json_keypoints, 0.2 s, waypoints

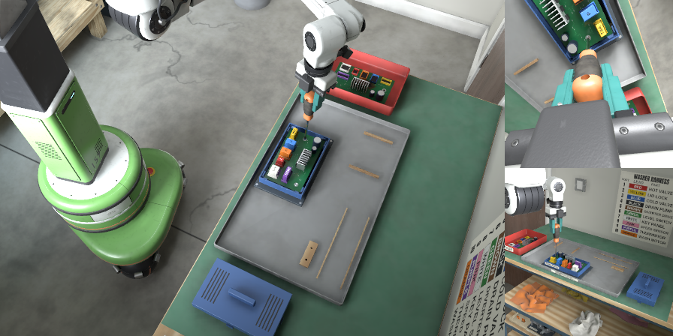R 728 47 201, -1 -3 -100, -85 53 -1, 31. Base. Camera 770 -750 1187, -13 49 -86, 97 24 -1
{"arm": {"points": [729.6, 51.4, 320.8, 749.7, 33.8, 201.0, 706.3, 61.1, 200.7]}, "base": [0.0, 0.0, 0.000]}

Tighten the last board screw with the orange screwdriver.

{"arm": {"points": [734.8, 47.7, 316.8, 735.5, 37.3, 196.8, 725.4, 54.6, 196.9]}, "base": [0.2, -0.2, 0.000]}
